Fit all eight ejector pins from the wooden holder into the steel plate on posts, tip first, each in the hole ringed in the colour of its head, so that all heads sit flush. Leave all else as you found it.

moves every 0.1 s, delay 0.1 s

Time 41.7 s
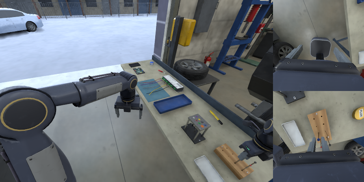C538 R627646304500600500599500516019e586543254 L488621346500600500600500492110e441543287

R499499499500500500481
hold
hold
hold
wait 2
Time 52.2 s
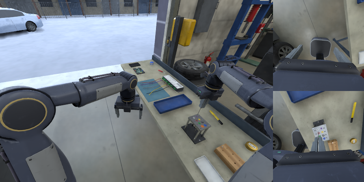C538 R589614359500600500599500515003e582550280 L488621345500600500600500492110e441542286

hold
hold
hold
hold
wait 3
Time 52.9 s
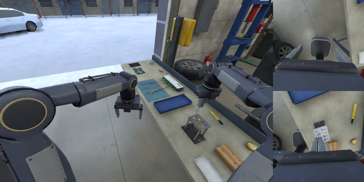C538 R589614359500600500599500515003e582550281 L488621345500600500600500492110e441542286

R499500500
R500501501
R500503501e504503503
R500504500
R500505499
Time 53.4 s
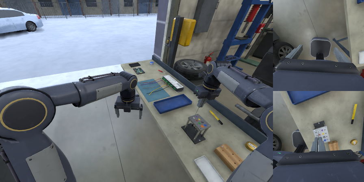C538 R589615360500600500599500515003e583550281 L488622345500600500600500492110e441542286

R499506499
R499504499
hold
hold
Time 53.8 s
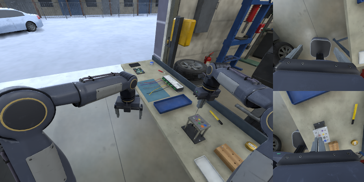C538 R589616360500600501599500515003e583550281 L488622346500600500600500492110e441543287

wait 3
R500500499
R500498499
hold
R499499498
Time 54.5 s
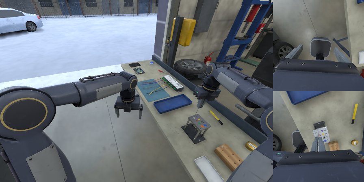C538 R589616360500600500599500515003e583551281 L488622345500600500600500492110e441543286

R499501498
R499502499
R500502499
hold
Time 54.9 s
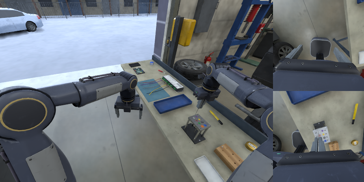C538 R589617360500600500599500515003e583551281 L488622345500600500600500492110e441542286

hold
hold
R499505498
R499513498
R499525498
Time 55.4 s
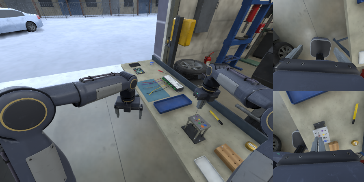C538 R588619359500600500599500515003e584551281 L488622345500600500600500492110e441542286

R499534498
R500536498
R499533499
R499525499
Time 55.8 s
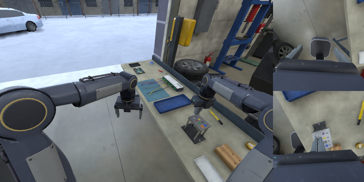C538 R588634359500600500599500515003e585553284 L488622345500600500600500492110e441542286

R499515499
R500506499
hold
R499499499
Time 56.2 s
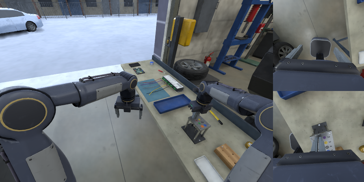C538 R588640359500600500599500515003e585554285 L488622345500600500600500492110e441542286

hold
R499499499500500500512
hold
hold
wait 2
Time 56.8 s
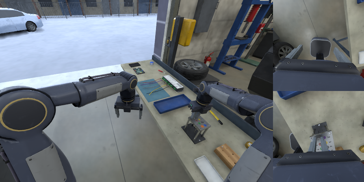C538 R588640359500600500599500515015e585554285 L488622345500600500600500492110e441542286

hold
R501491496
R505484491
R514486478
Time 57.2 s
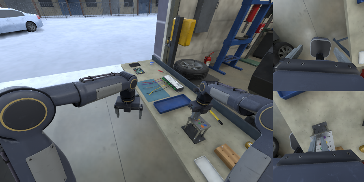C538 R589637358500600500599500515015e585552283 L488622345500600500600500492110e441542286

R523493464
R527498457
R528500455
R529501454
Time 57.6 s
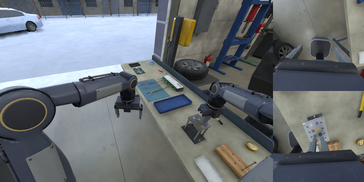C538 R599635343500600500599500515015e587547269 L488622345500600500600500492110e441542287

R528501455
R528502455
R528502455
R528501455
